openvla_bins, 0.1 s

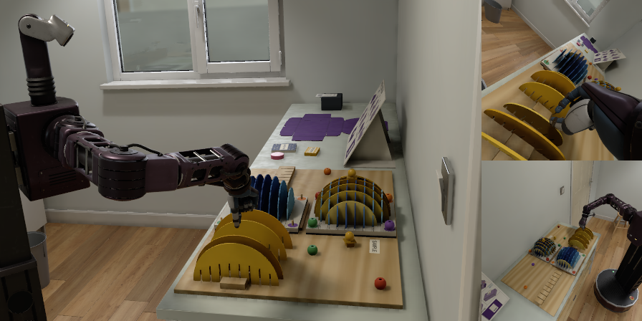R -3 147 1349, 5 96 26, 23 -26 94, 1, tips 17 29 104, 18 51 105, 5 33 54, -8 32 49, -18 32 46. Base. Camera 683, -6 -95 -30

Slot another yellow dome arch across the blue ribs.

128 132 129 128 128 128 3 128 128 128 128 128 128 128 128 128 128 128 128 128 128 128 128 128 128
